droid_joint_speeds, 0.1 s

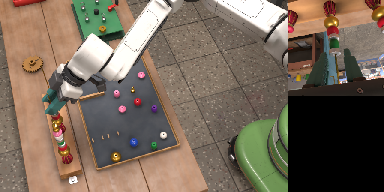R joints 72 99 -103 102 64 -47 55, 952 -287 173, 63 -11 -77, 17 99 0, 32. Torso joints 388. Base. Camera 996 369 1095, -26 -50 -83, -89 46 0

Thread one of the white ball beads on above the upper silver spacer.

[0.18, 0.07, -0.04, 0.28, -0.11, 0.02, 0.17, 0.66, 0.009, 0.000, 0.000, 0.00]
